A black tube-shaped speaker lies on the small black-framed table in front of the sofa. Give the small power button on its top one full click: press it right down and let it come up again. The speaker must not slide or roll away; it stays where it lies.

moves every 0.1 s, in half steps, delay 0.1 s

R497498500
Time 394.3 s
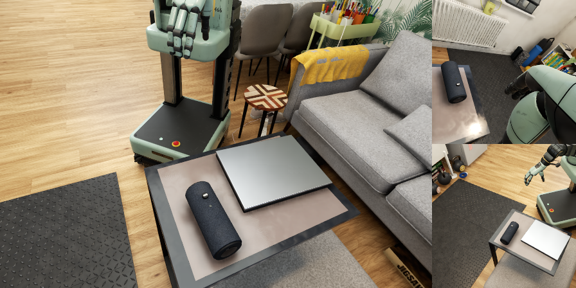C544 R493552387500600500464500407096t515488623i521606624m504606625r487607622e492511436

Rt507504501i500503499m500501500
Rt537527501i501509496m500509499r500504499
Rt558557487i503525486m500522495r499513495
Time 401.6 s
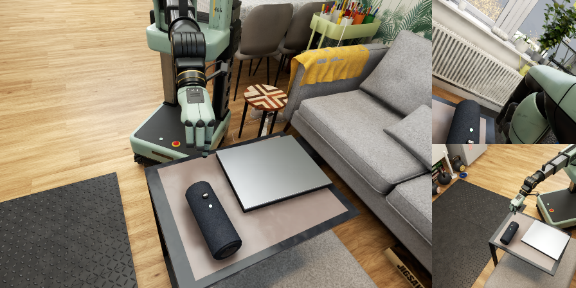C544 R500587342506594467516467407000t521544580i517548624m506544574r490540566e484549410

R493474529
hold
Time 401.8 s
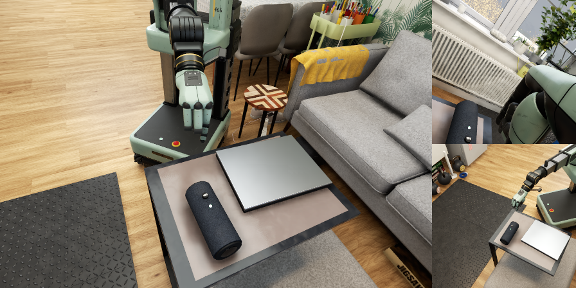C544 R499584346506594467516467407000t521544580i517548624m506544574r490540566e483547413

hold
hold
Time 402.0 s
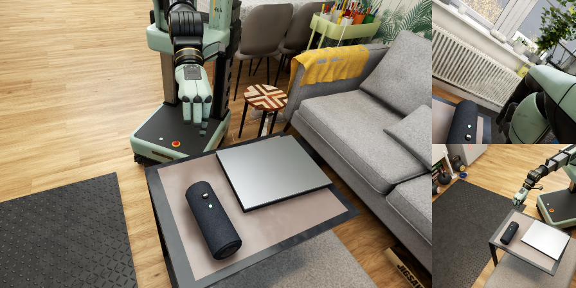C544 R499583347506594467516467407000t521544580i517548624m506544574r490540566e483547413

Ri500501500
Rt500500508i499509503m500500504r500500501
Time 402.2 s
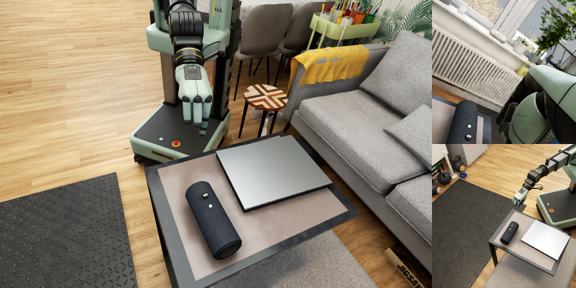C544 R499583347506594467516467407000t521544580i517548624m506544574r490540566e483547413

Rt498492529i499527504m499505522r500498513
Rt496468542i500540503m498528543r499507537
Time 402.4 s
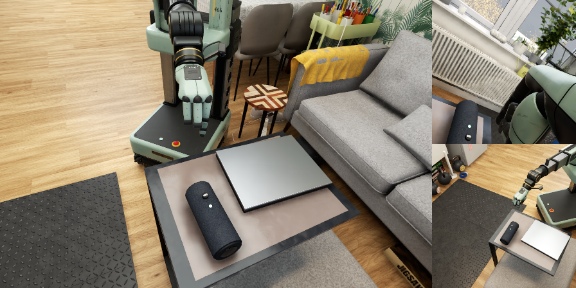C544 R499583347506594467516467407000t521544586i517553626m506543577r490540567e483547413

Rt495450533i501544498m498551543r498544553
Rt497455514i504531496m499550526r498561540
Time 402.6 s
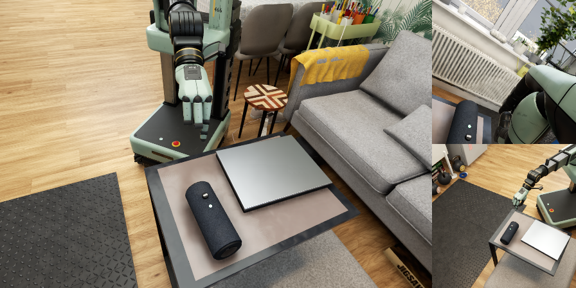C544 R499583347506594467516467407029t518526618i516582629m505558610r489541594e483547413

Rt498473499i504517496m500535507r499551516
Rt499489497m500517500r500523500
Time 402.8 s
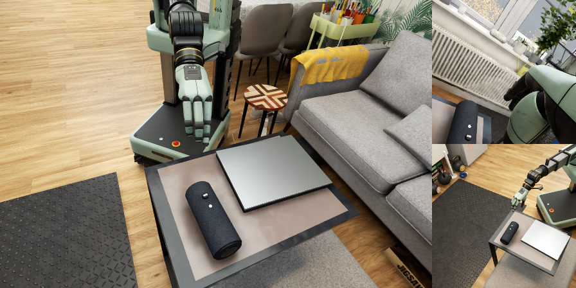C544 R499583347506594467516467407089t516495625i519602625m504595626r488588624e483547413

Rr500513498
hold
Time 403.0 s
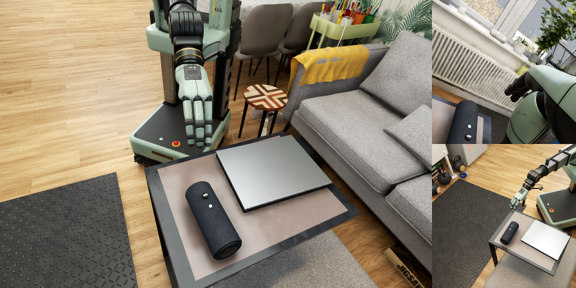C544 R499583347506594467516467407096t515489623i521606624m504605625r488600623e483547413

Rr500505499
hold
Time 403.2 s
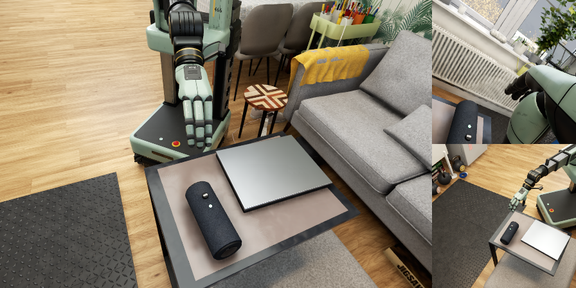C544 R499583347506594467516467407096t515488623i521606624m504606625r488607622e483547413

hold
hold
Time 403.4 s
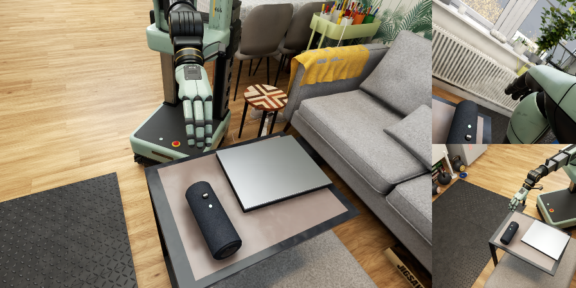C544 R499583347506594467516467407096t515488623i521606624m504606625r488607622e483547413

hold
hold
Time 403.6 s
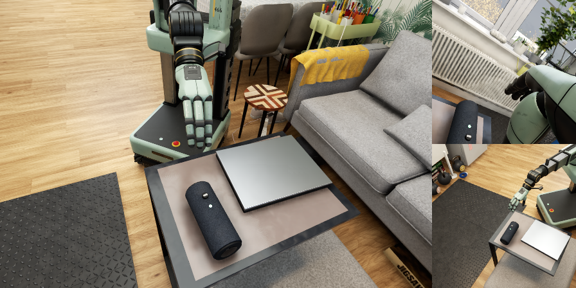C544 R499583347506594467516467407096t515488623i521606624m504606625r488607622e483547413

hold
hold
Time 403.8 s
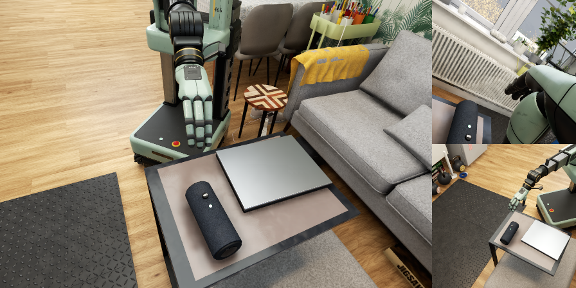C544 R499583347506594467516467407096t515488623i521606624m504606625r488607622e483547413

hold
hold
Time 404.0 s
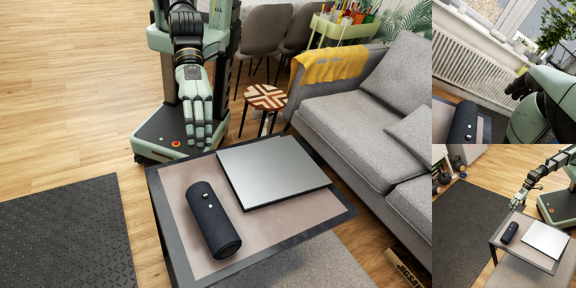C544 R499583347506594467516467407096t515488623i521606624m504606625r488607622e483547413

hold
hold
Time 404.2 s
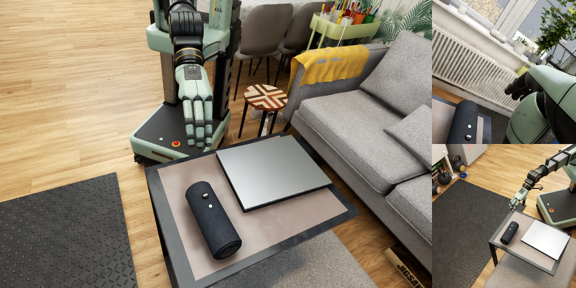C544 R499583347506594467516467407096t515488623i521606624m504606625r488607622e483547413

hold
hold
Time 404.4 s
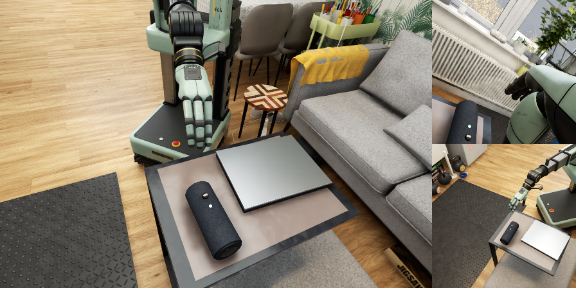C544 R499583347506594467516467407096t515488623i521606624m504606625r488607622e483547413

hold
hold
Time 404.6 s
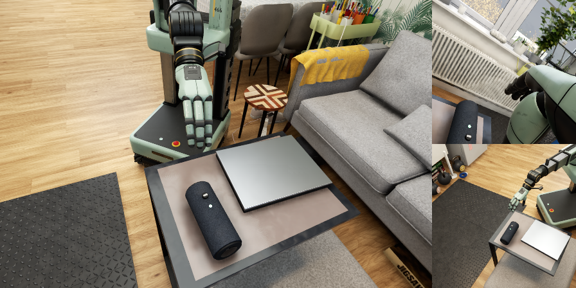C544 R499583347506594467516467407096t515488623i521606624m504606625r488607622e483547413

hold
hold
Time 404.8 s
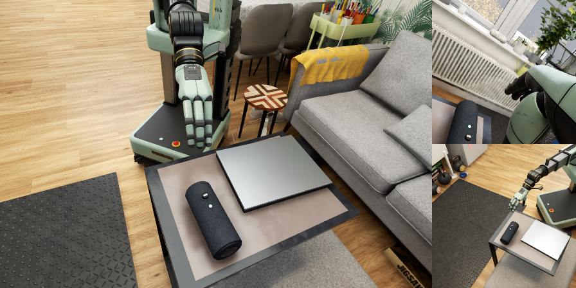C544 R499583347506594467516467407096t515488623i521606624m504606625r488607622e483547413

hold
hold
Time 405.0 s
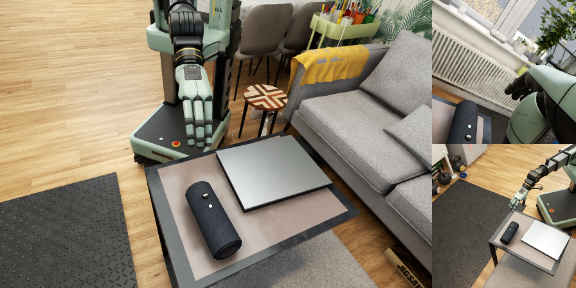C544 R499583347506594467516467407096t515488623i521606624m504606625r488607622e483547413

hold
hold
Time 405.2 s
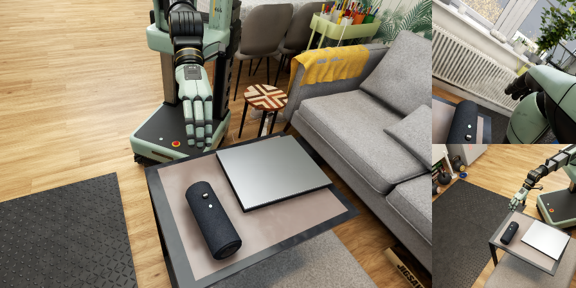C544 R499583347506594467516467407096t515488623i521606624m504606625r488607622e483547413

done
